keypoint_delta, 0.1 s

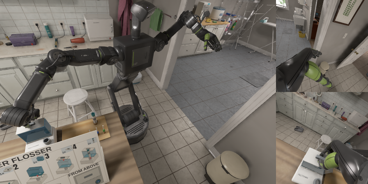R -523 607 353, -21 98 -6, -40 -3 92, 1, tips 15 35 124, 16 58 126, 7 45 65, -10 43 57, -22 41 52. L 499 304 758, 21 62 -76, -96 -3 -29, 96, tips 15 12 123, 21 -106 124, 4 -106 125, -13 -107 122, -28 -104 102. Base. Camera 781, 5 69 73, 100 -8 0

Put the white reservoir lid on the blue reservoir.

R501505505497498498500499489t503510497i502488496m500500499r500500499l501501499 L500500500 B500500500
